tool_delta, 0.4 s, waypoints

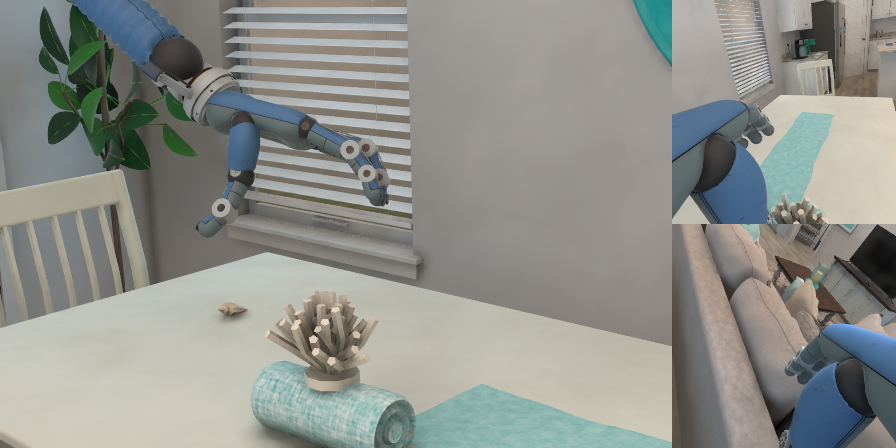R -1088 385 1395, 0 100 1, 0 1 -100, 154, tips 26 -17 196, 37 167 199, 7 168 200, -22 168 194. L -76 346 1470, 13 89 -44, -98 19 10, 154, tips 27 46 176, 37 -196 177, 7 -197 178, -22 -197 172. Camera 678, -1 23 97, 100 4 0

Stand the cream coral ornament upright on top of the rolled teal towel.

R501500500500500500500 L491528474498499500499t500500500i500500500m500500500r500500500
